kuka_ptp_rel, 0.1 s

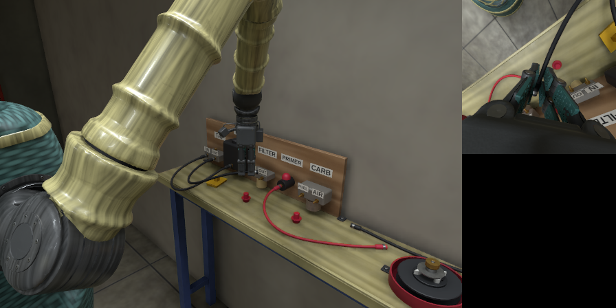R joints 147 17 20 111 -35 -47 100, 686 -167 148, 0 0 -100, 91 42 0, 12. Torso joints 535. Camera -135 -634 565, 79 50 -36, 53 -85 -2

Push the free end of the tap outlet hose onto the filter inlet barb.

PTP_REL {A1 -1.53, A2 -0.13, A3 1.54, A4 -1.90, A5 -0.69, A6 -1.26, A7 -3.12}
GRIP(0.2)
